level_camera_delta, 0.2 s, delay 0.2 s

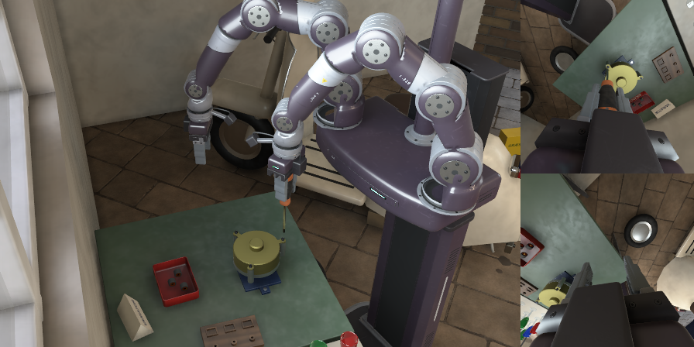R -159 1044 1369, 0 100 0, 12 0 99, 60. L 65 977 1125, 0 100 0, -55 0 -83, 30. Base. Camera 1246, 0 63 77, 100 0 0

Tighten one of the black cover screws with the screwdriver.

R500501499500500500500 L499509499500500500491 B500500500
